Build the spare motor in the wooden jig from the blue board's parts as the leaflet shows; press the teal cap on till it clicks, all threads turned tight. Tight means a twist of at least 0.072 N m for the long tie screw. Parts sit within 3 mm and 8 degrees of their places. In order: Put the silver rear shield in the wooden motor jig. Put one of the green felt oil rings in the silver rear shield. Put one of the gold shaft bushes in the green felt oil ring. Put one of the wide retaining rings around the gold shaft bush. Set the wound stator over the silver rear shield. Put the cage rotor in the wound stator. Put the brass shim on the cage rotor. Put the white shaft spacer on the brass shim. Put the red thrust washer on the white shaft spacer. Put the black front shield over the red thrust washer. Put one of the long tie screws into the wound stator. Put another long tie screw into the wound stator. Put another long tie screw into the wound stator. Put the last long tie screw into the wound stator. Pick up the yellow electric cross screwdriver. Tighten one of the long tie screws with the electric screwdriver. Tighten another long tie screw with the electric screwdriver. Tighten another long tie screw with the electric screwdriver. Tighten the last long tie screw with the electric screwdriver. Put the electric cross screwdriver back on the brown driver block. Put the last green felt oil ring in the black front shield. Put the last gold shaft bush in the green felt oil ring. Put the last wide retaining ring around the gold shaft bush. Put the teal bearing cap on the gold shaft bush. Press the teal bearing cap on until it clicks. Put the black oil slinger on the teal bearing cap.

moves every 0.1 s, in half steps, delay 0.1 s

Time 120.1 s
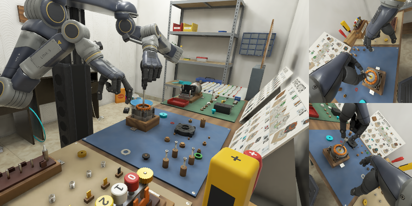C519 R464547397500600500599500489086t515496624i523597626m507597625r490540566l478539560e380546389 L488540423491600498477500597002t516465624i515440626m507456568r490459561l479460555e523511516

hold
hold
hold
hold
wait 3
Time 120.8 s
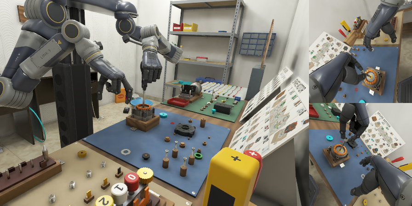C519 R464547397500600500599500489086t515496624i523597626m507597625r490540566l478539560e380546389 L488540423491600498477500597002t516466625i515440626m507456568r490459561l479460555e522512516

L498510501
L498522501
L499532503t499495499
L499536503e489514512
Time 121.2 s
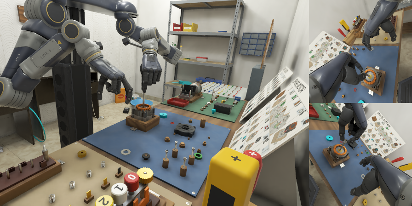C519 R464547397500600500599500489086t515496624i523597626m507597625r490540566l478539560e380546389 L488544423491600498477500597002t516466625i515440626m507456568r490459561l479460555e522513517

L498538501e490514514
L498540501e488516511
L498540501e488518511
L498536501
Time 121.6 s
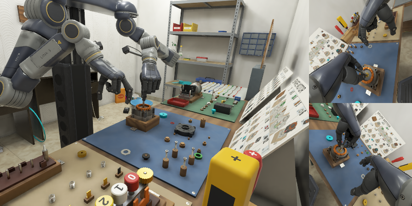C519 R464547397500600500599500489086t515496624i523597626m507597625r490540566l478539560e380546389 L488552423491600498477500597003t515466625i516440626m507456568r490459561l479460555e519517520

L498528501
L498520501
L498510501
hold
